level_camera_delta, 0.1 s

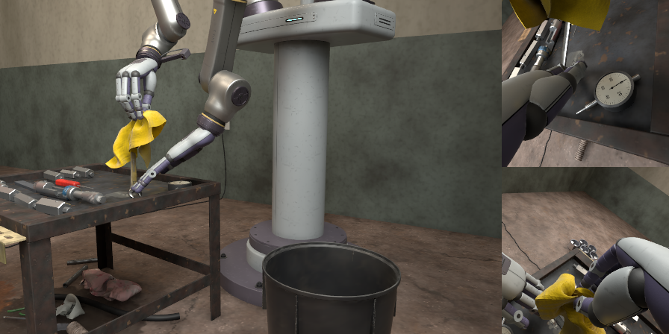R -261 22 954, 5 98 -17, -35 -14 -93, 0, tips 18 47 135, 24 64 139, 6 61 139, -12 51 132. L -140 199 903, 11 99 1, 99 -11 7, 35, tips 61 -114 82, 33 -158 105, 6 -173 107, -22 -160 106. Camera 211, 0 15 99, 100 0 0

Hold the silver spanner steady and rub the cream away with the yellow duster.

R500500500500500500501t503530485i498475489m500488493r500499499 L507506499500502492485t501500500i500500500m500520520r500500500
